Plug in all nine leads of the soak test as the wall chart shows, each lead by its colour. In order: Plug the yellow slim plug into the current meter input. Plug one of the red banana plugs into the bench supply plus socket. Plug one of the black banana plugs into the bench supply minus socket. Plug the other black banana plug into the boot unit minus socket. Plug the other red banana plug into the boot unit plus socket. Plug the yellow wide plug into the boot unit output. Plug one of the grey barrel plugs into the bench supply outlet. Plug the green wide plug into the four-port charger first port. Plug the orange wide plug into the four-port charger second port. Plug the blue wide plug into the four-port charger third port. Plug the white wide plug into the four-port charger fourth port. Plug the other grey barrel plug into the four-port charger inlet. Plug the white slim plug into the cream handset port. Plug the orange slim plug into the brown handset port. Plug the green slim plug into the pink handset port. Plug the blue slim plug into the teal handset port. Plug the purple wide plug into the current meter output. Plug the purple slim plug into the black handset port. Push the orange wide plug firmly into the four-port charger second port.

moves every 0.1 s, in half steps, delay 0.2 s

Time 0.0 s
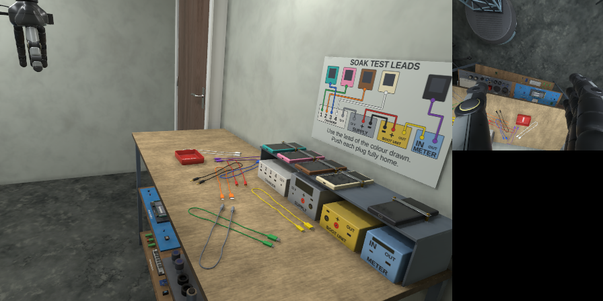C519 R348519491500600500442500582152t500408676i530590678m500590678r470590678e363401387

hold
B501500503
B502500510
R500500500 B504500521
R497500501 B506500532
B508500542
R498500499 B510500550
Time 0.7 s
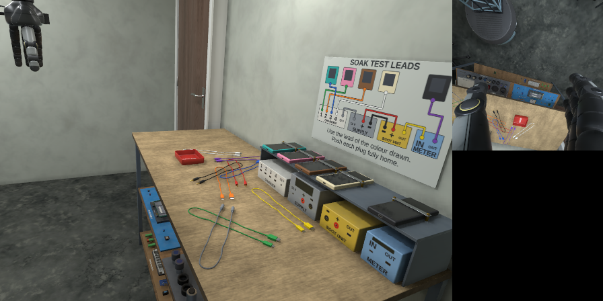C519 R340519493500600500438500578152t500408676i530590678m500590678r470590678e362401390

B511501558
R498500499 B512501566
B513501571
B515501574
R500500500 B515501577
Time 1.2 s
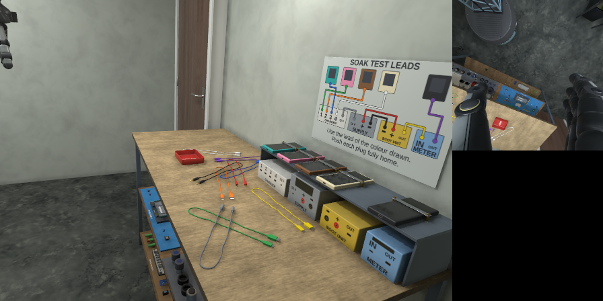C519 R313519495500600500424500565152t500408676i530590678m500590678r470590678e355401397

B515501578
B515501578
B515501576
B514501572
B513501566
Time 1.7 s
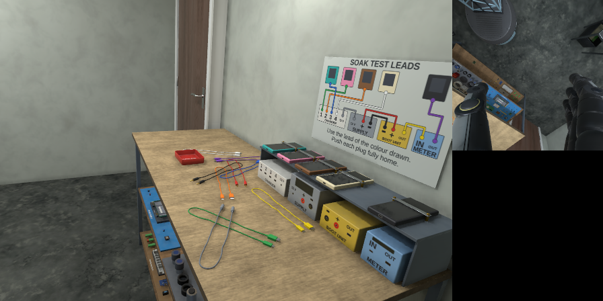C519 R274519489500600500409500542152t500408676i530590678m500590678r470590678e342401407

B511501560
B510501552
R503498501 B508501543
B507500534
B505500524
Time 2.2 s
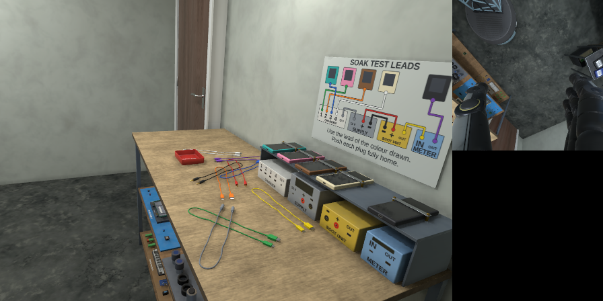C519 R246519477500600500402500521152t500408676i530590678m500590678r470590678e329401411

R502500499 B503500513
R502500501 B503500501
B509500489
B520500476
R504502505 B531499462
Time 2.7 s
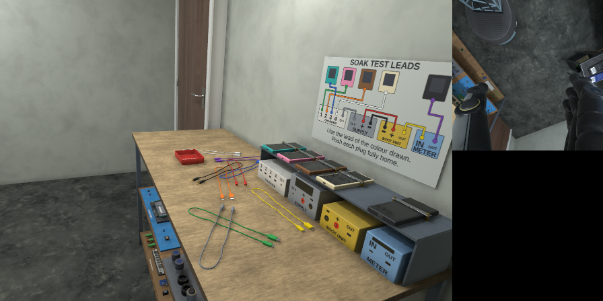C519 R240519474500600500401500515152t500408676i530590678m500590678r470590678e325401413

R506502506 B540498450
B548498442
B555497436
R501500502 B560496429
B563496426
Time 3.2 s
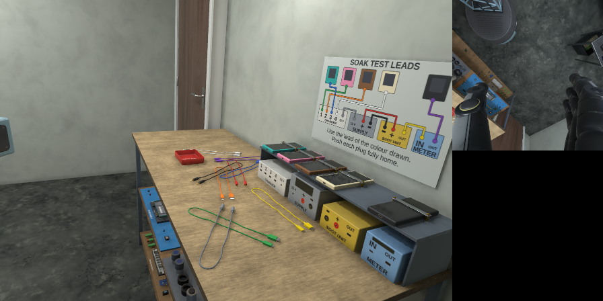C519 R265519508500600500405500531152t500408676i530590678m500590678r470590678e338401431

B564496427
B562496427
B559496431
B554497438
B547498447
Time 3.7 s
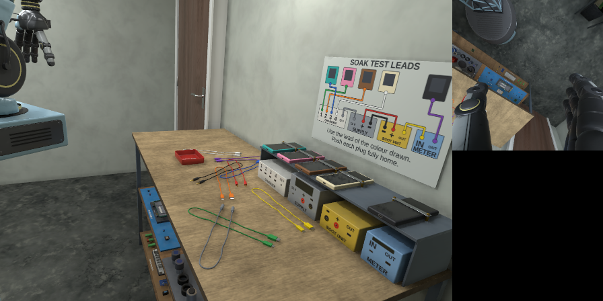C519 R325519558500600500418500557152t500408676i530590678m500590678r470590678e375401465

B537498456
B527499467
R497498497 B517499481
hold
R494498498
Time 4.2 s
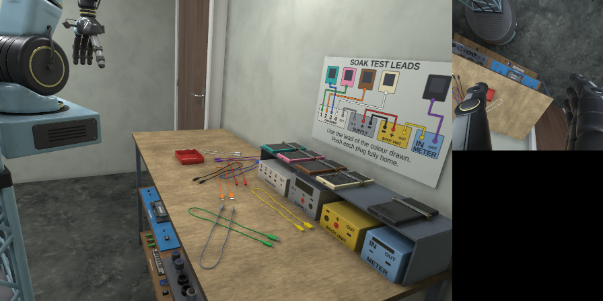C519 R358519575499600500427500568152t500408676i530590678m500590678r470590678e393401476

hold
hold
hold
hold
hold
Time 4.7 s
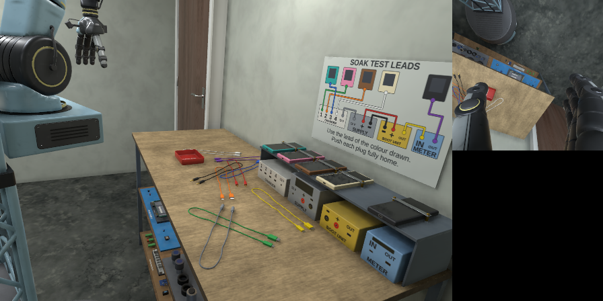C519 R358519576500600500427500568152t500408676i530590678m500590678r470590678e395401477

hold
hold
E488500
E461500
E427500
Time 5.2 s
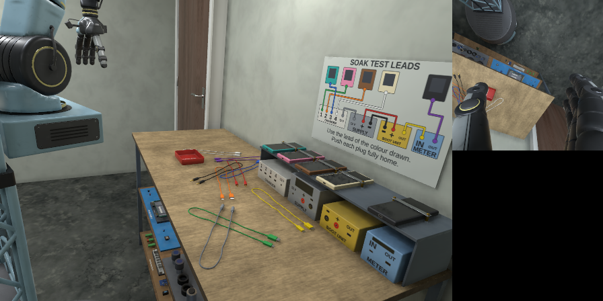C519 R358519576500600500427500568152t500408676i530590678m500590678r470590678e395401477

E399500
E388500
E399500
E429500
hold
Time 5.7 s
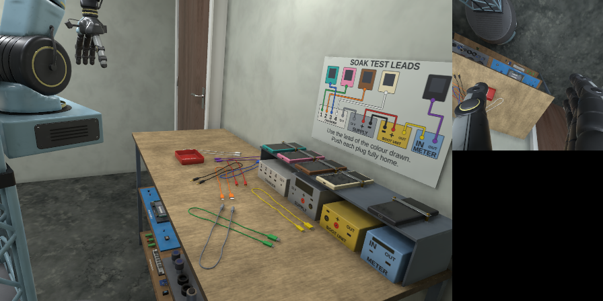C519 R358519575500600500427500568152t500408676i530590678m500590678r470590678e395401477

hold
hold
hold
hold
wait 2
Ri500504499r500504499
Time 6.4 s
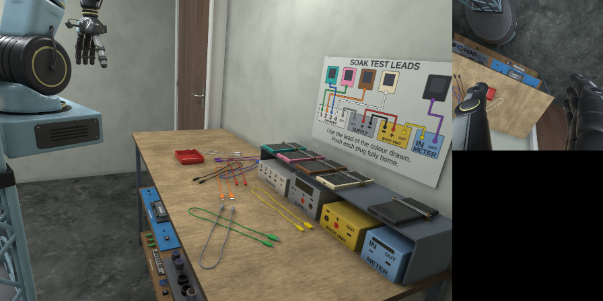C519 R358519575500600500427500568152t500408676i530590678m500590678r470590678e395401477

Ri500514494r500514494
Ri500524486r500524486
Ri500521487r500521487
Ri500516489r500516489
Ri500513490r500513490
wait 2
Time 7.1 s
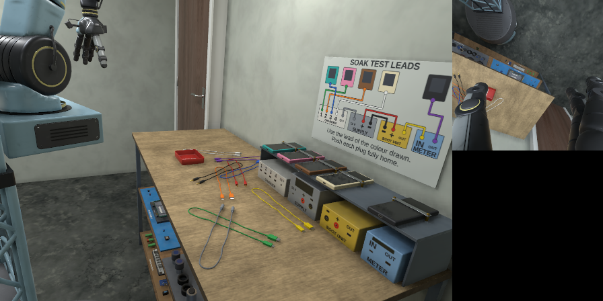C519 R358519575500600500427500568152t500407676i530616664m500590678r470616664e395401477

hold
hold
Re518504505
Re529506508
Re531508509
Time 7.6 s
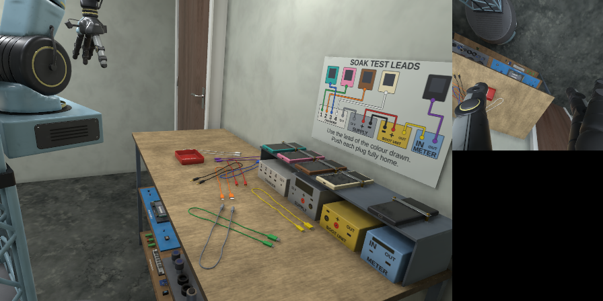C519 R358519575500600500427500568152t500407676i530624657m500590678r470624657e396402477

Re527508508
Re529508508
Re529508510
Re531510511
Re533512511
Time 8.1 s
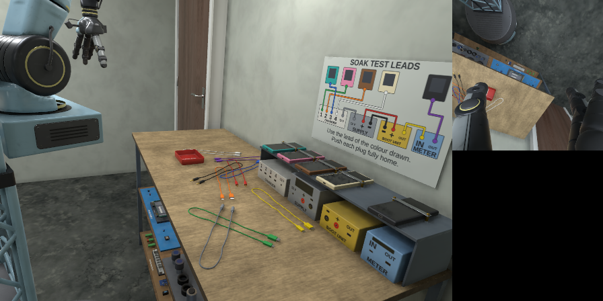C519 R358519575500600500427500568152t500407676i530624657m500590678r470624657e402403479

Re533512511
Re533514513
Re535516513
Re535516515
Re537518515
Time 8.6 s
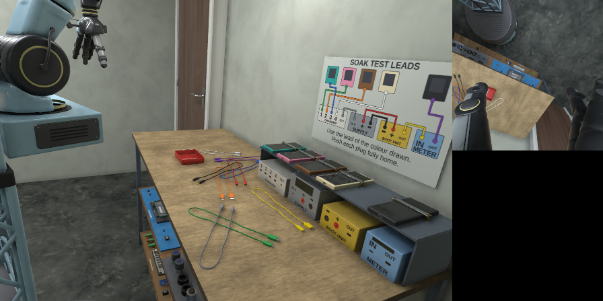C519 R358519575500600500427500568152t500407676i530624657m500590678r470624657e410406482

Re537518515
R500502500e537522517
Re537522517
Re539524519
Re539526519
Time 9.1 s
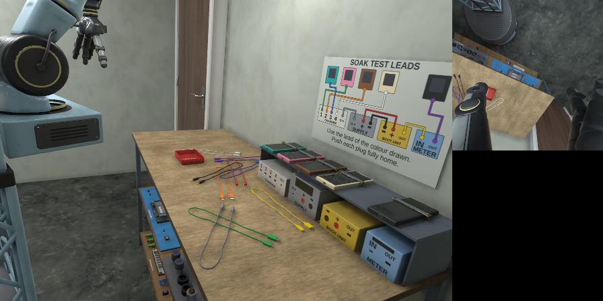C519 R358519576500600500427500568152t500407676i530624657m500590678r470624657e422412486

Re539528519
Re538530521
Re538532521
Re538534523
Re538536523
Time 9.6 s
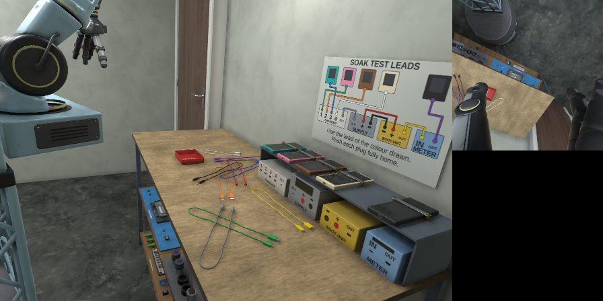C519 R358519576500600500427500568152t500407676i530624657m500590678r470624657e432419491

Re536536523
Re534540525
R500500496t500501500m500499500e534538523
R513500487t500505500m500495500e532522503
R528500472t500508500m500492500e528500474
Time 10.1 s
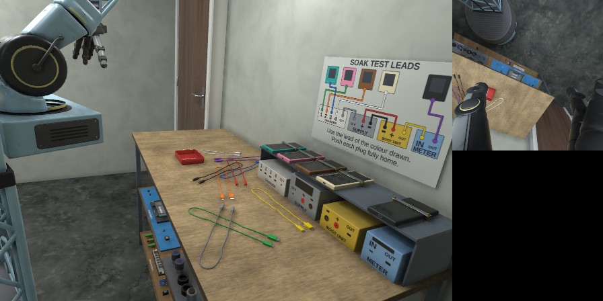C519 R358519575500600500427500568152t500408676i530624657m500590678r470624657e441429497

R546500450502502498500t500510500m500491500e534484447
R562500435t500510499m500490499e546480428
R572502426502504498500t500509499m500490499e572508432
R575502422500504498500t500507500m500496500e597544444
R576502424500506496500t500505500m500497500e590540435
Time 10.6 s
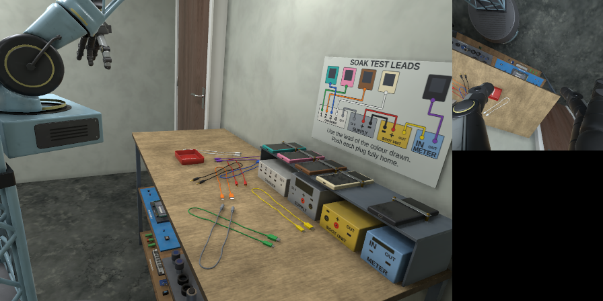C519 R369519564501600502428499569132t500421676i530624657m500576678r470624657e449427487

R576500424502506496500t500500501i500499501m500490501r500499501e567516417
R575500420502506494500t500496500i500500499m500499500r500500499e550500402
R575500420502506494500t500499500m500501500e542498399
R574502424500506494500t500503500i500501499m500501500r500501499e538502399
R574502426500508494500t500511501i500498502m500484501r500498502e536506397
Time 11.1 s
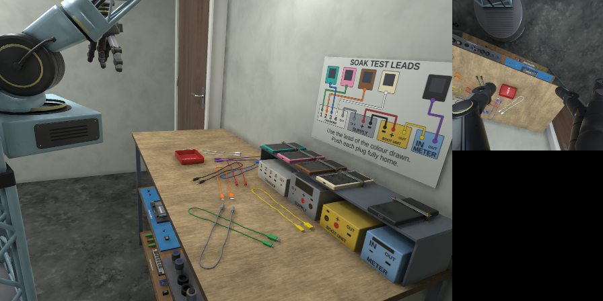C519 R389519544504600505431499573123t500423677i530623658m500569678r470623658e470433466

R574502424502508494500t500503499i500501500m500500499r500501500e535512392
R577500422502508494500m500504499e533518388
R577500420502508494500i500501499r500501499e527522386
R577502422503508492500m500504500e524528384
R577502422503508492500e520532381
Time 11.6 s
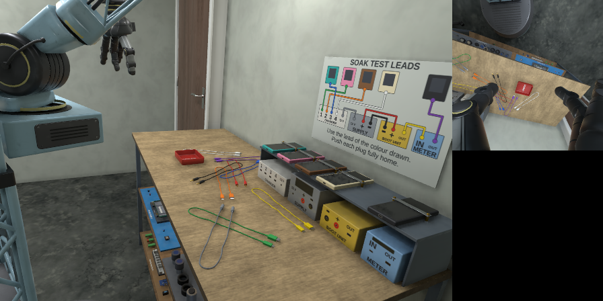C519 R411519522509599509437499577118t500427676i530625657m500569678r470625657e482437431

R579502420503508492500e514538379
R579502418503510492500e508542374
R579502416503510492500e502550372
R581500416503510492500e495556369
R585500415503510492500e487562368
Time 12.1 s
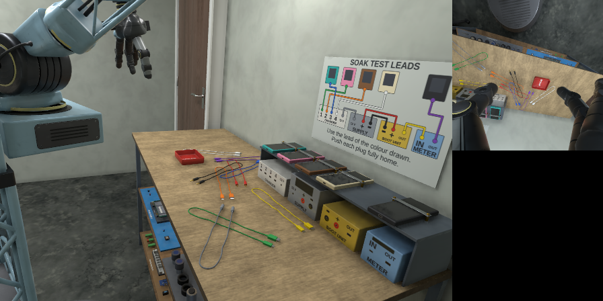C519 R430520503516598512442499582120t500427676i530624657m500571678r470624657e485446404

R587502413503510490500e479568368
R587502411503510490500e469574367
R592502407503510490500e459582368
R594500403503510490500e450590372
R594502401501510492500e444590379
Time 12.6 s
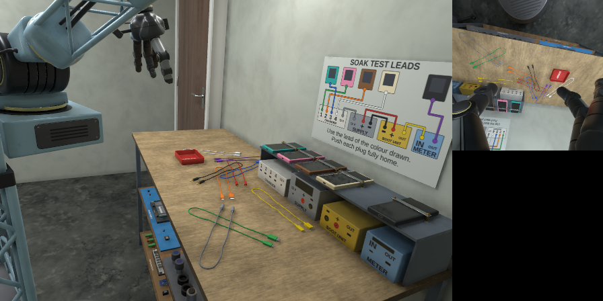C519 R452520481523596515449499586120t500427676i530625657m500571678r470624657e482464368

R596502401501508492500e436588395
R596502403501508492500e434586404
R590502409501508492500e438580421
R577502422501506492500e445564439
R567500435500506494500e465566459
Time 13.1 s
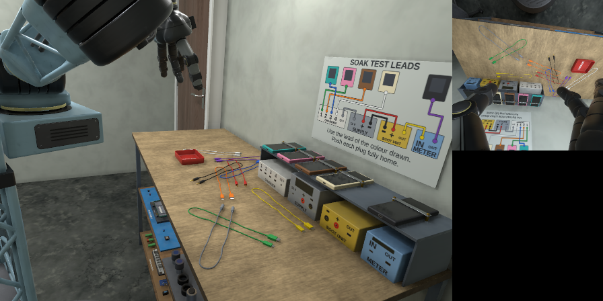C519 R479520453530594516456499590120t500427676i530625657m500571678r470625657e463494333

R561500439e495592484
R561502441498504496500e510602499
R554504448
R543502459498502496500e498556498
R526500474498502498500e504538502
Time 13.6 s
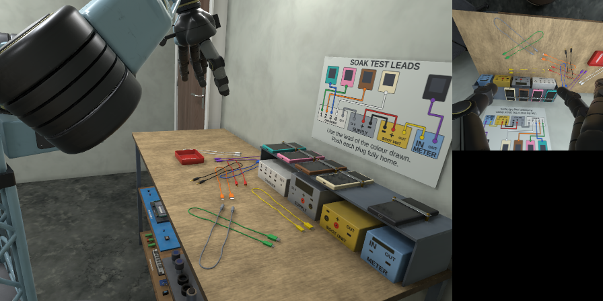C519 R494520438534593516458499591120t500427676i530625657m500571678r470625657e459512327

R517502491
hold
hold
R500500500
hold
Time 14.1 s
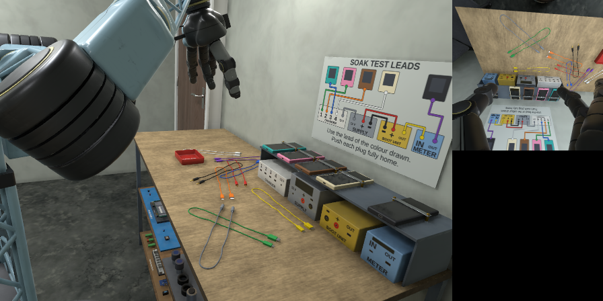C519 R499521433535593515459500591120t500427676i530625657m500571678r470625657e459520327

hold
hold
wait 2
R505514512t500505500m500498500
R510530525t500508500m500494500e506496504
R519548542500496500500t500511500m500491500e506492502
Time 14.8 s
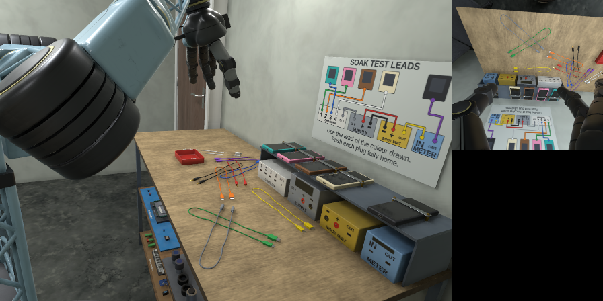C519 R499521433535593515459500591120t500427676i530625657m500571678r470625657e459520327

R520560550500490500500t500509500m500489500e504486502
R524570556502482500500t500507500m500489500
R525572560502478500500t500505500m500489500e517514513
R527574562502474500500t500505500m500489500
R525574562502472500500t500507500m500489496
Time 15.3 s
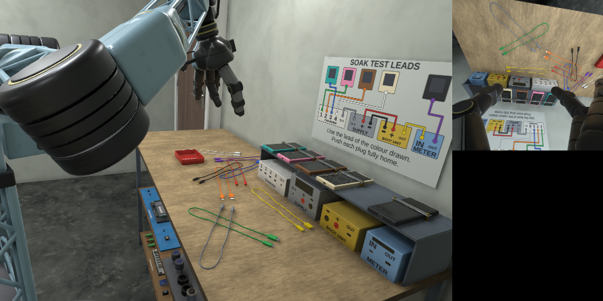C519 R505538447532593519450500587092t500440676i530625657m500555678r470625657e463520330

R525576562502468500500t500508500m500489491e530564530
R527574562502464500500t500508500m500489487e531568537
R527574562502462502500t500509496m500490486e527564534
R525576562502462502500t500510491m500491491e527556538
R527576562502462500500t500511486m500491496e525554538
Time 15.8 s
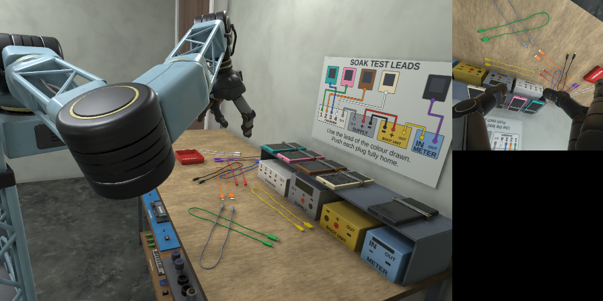C519 R511555462525593527429499571066t500449676i530625657m500538667r470625657e470530337

R527576562502462500500t500511486m500490499e527554544
R527574562500460502500t500510490m500489500e529546544
R527576562500462502500t500507495m500495500e528542546
R527576562500464500500t500505499m500496500e528538548
R525574562502464500500t500505501e528536552
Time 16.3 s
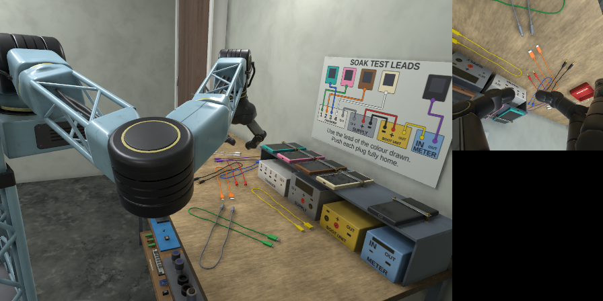C519 R519577480511594533408497539031t500467657i530625657m500522660r470625657e479545351

R525574562500466500500t500505501e528534552
R527574562500468500500t500506501e529532559
R527574560500472500500t500506500e527530558
R525572558500476500500t500505500e525528558
R524564552500482500500t500501499i500499501m500495498r500499501e522522552
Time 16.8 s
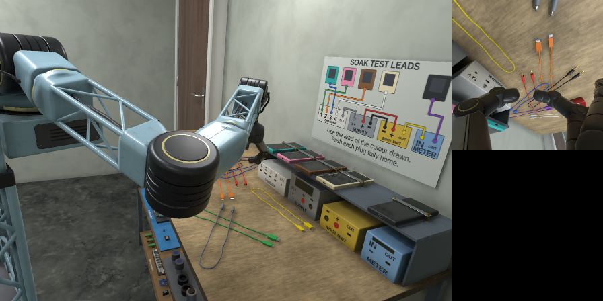C519 R525594494500594535401495512023t500474658i530625657m500520660r470625657e485552362

R518554546500486500500i500501500m500499500r500501500e523498540
R515542537500492498500t500501500m500501500e522476526
R512530525500494498500e517478517
R507516513
R502506506
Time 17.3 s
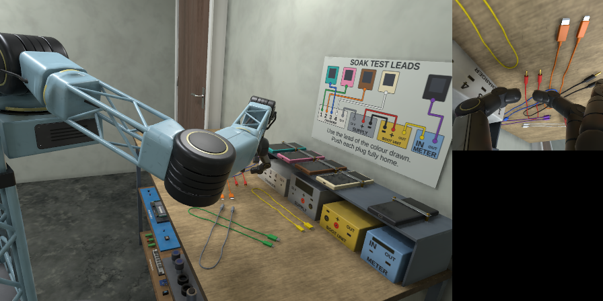C519 R530610507494594534400495498019t500477658i530625657m500520660r470625657e493552376

hold
hold
R500500500
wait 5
R497512508500502502500
R495526516502502504500
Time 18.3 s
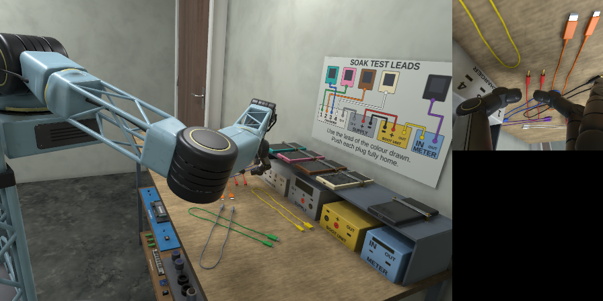C519 R530611508494594534400495497019t500478658i530624658m500520660r470624658e493552376

R494536522502502506500e501524518
R494536520500504506500
R495534514500504504500i500501499e505500512
R497532510500502502500r500501499e510478505
R500528504e506484502
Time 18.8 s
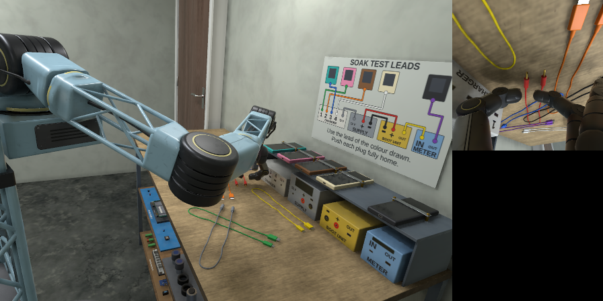C519 R529619512491593534400490500019t500478658i530624658m500520660r470624658e494556380

R500524502
R498520500
R498516498
R500516500500500502500m500501501
Rm500501502
